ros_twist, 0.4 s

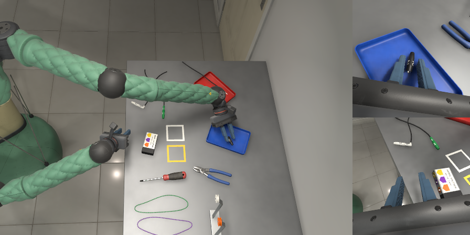R 659 444 95, -36 72 -59, 77 59 24, 30. L 942 837 24, 80 -17 -57, -20 -98 0, 24. Camera 1290 106 1505, -34 35 -87, 62 78 7

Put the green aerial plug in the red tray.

right_twist: {linear: {x: 0.000, y: 0.000, z: 0.000}, angular: {x: 0.00, y: 0.00, z: 0.00}}
right_gripper: {position: 0.030}
left_twist: {linear: {x: -0.096, y: -0.037, z: 0.098}, angular: {x: 0.01, y: 0.01, z: -0.16}}
left_gripper: {position: 0.024}
